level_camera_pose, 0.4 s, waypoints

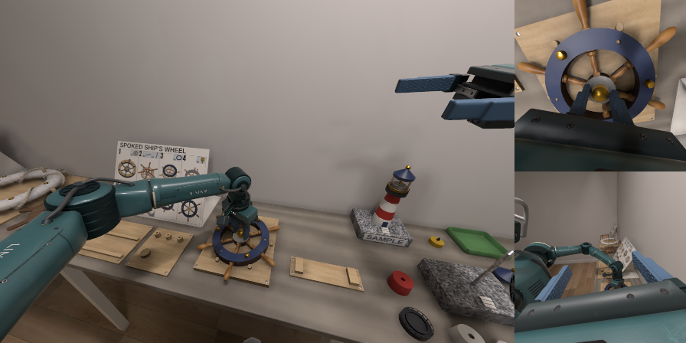R 238 30 260, -98 7 17, 16 -13 98, 110. L -55 470 394, 0 100 0, -79 0 62, 36. Base. Camera 516, 0 51 86, 100 0 0
R559508315402507517516487598110 L486617348500600500421500562036 B500500500

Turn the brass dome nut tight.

L486617348500600500407500537036
